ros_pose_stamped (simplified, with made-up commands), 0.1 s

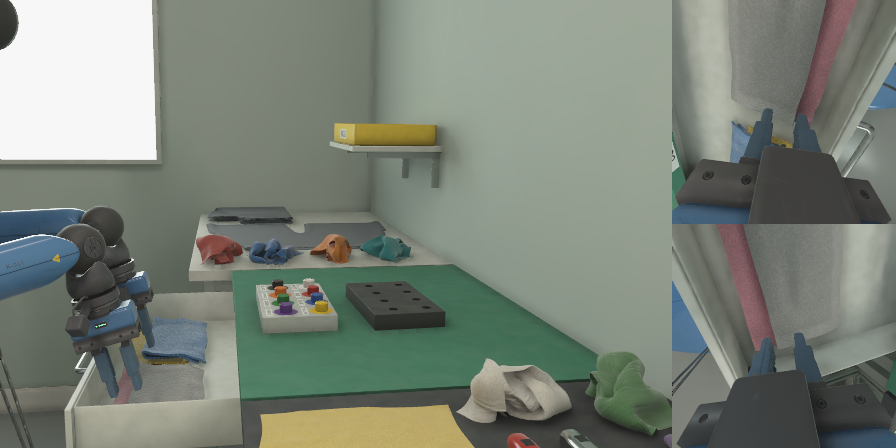R 324 -39 771, 26 0 -97, 97 -1 26, 26. L 328 152 773, 26 -1 -97, -97 1 -26, 29. Base. Camera 450 -1079 1181, 19 97 -15, 98 -19 1
right_pose: {position: {x: 0.3235, y: -0.0386, z: 0.7709}, orientation: {x: 0.703, y: 0.699, z: 0.093, w: 0.091}}
right_gripper: {position: 0.0262}
left_pose: {position: {x: 0.3284, y: 0.1520, z: 0.7734}, orientation: {x: -0.698, y: 0.704, z: -0.093, w: 0.090}}
left_gripper: {position: 0.0286}
base: {forward: 0.0000, left: 0.0000, turn_left: 0.000}

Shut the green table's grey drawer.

right_pose: {position: {x: 0.3267, y: -0.0388, z: 0.7917}, orientation: {x: 0.704, y: 0.700, z: 0.085, w: 0.082}}
right_gripper: {position: 0.0302}
left_pose: {position: {x: 0.3309, y: 0.1512, z: 0.7943}, orientation: {x: -0.699, y: 0.705, z: -0.084, w: 0.081}}
left_gripper: {position: 0.0297}
